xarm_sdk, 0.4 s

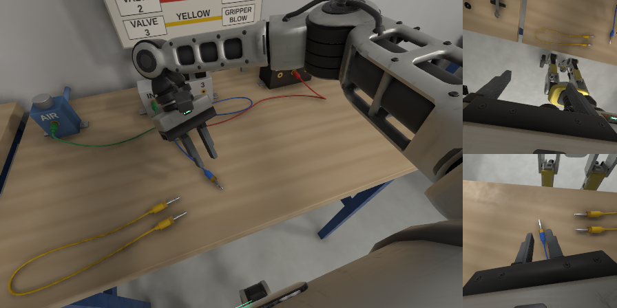R 388 -68 73, -51 -21 -84, -37 93 0, 26. L 199 278 351, 0 0 -100, 0 -100 0, 110. Base. Head -20 52. Camera 111 -26 432, 58 -21 -78, -34 -94 0
right.set_servo_cartesian([388.0, -67.6, 72.9, -179.7, -33.2, -158.5])
right.set_gripper_position(199)
left.set_servo_cartesian([198.9, 277.6, 351.0, 180.0, 0.0, 0.0])
left.set_gripper_position(850)
base.move(0.0, 0.0, 0.0)
head.move(-20.1, 51.6)

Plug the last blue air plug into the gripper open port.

right.set_servo_cartesian([386.7, -68.2, 70.0, -179.8, -32.9, -158.6])
left.set_servo_cartesian([199.0, 277.4, 351.1, 180.0, 0.0, 0.0])
head.move(-20.1, 51.5)
